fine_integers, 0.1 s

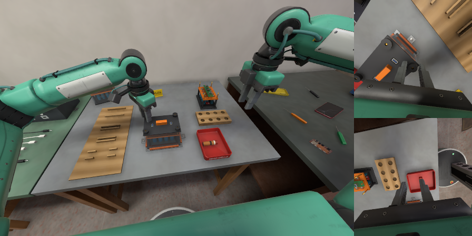R 429 -298 204, 0 0 -100, -100 0 0, 31. L 502 63 115, 0 1 -100, 81 58 0, 29. Base. Head -8 45. Camera 136 -13 456, 70 -10 -71, -14 -99 0
42921,-29766,20431,22233,-22131,-29,3109,50200,6286,11517,-14362,-27927,-91,2875,0,0,0,-1443,7793

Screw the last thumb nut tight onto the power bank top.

42894,-29795,20443,22228,-22126,-14,3109,50203,6291,11595,-14094,-28056,-94,3575,3,2,2,-1415,7792
